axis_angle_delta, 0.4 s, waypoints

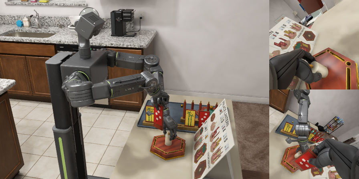R 491 -188 302, 0 0 -100, 50 86 0, 2, tips 13 31 104, 18 45 105, 2 44 105, -8 34 56, -18 33 50. L 534 -101 79, 1 2 -100, -76 65 0, 30, tips 14 -18 104, 19 -61 105, 4 -61 105, -8 -34 56, -18 -33 50. Base. Camera 669 -1398 979, -22 88 -43, 97 23 -2

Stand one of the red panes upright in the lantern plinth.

right position: 0.0 0.0 0.0; gripper: 0.0; thumb: 0.0 1.1 -0.4; index: -0.1 -0.5 -0.2; middle: 0.1 -0.5 -0.3; ring: 0.0 0.0 0.0; little: 0.0 0.0 0.0
left position: 0.0 0.0 -0.9; gripper: 1.5; thumb: 0.1 -0.9 -0.2; index: -0.1 0.7 -0.2; middle: 0.0 0.3 -0.1; ring: 0.0 0.0 0.0; little: 0.0 0.0 0.0
base: 0.0 0.0 0.0
